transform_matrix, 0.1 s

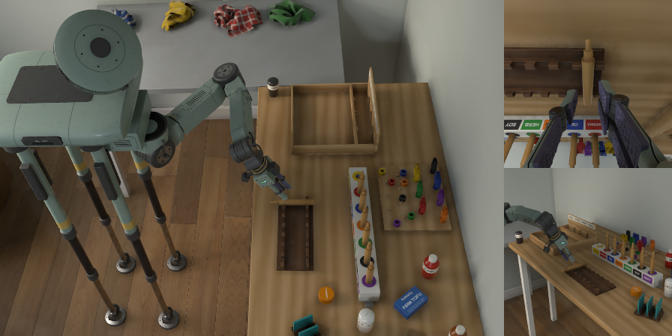R 662 -100 92, 48 -1 -87, 1 100 0, 28. Base. Camera 718 -1300 1680, -8 63 -77, 100 4 -7
matrix: -0.875 0.014 0.484 0.662 0.013 1.000 -0.006 -0.100 -0.484 0.001 -0.875 0.092; gripper: 0.028
base: 0.000 0.000 0.000

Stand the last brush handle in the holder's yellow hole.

matrix: -0.875 0.013 0.483 0.665 0.011 1.000 -0.006 -0.100 -0.483 0.000 -0.876 0.087
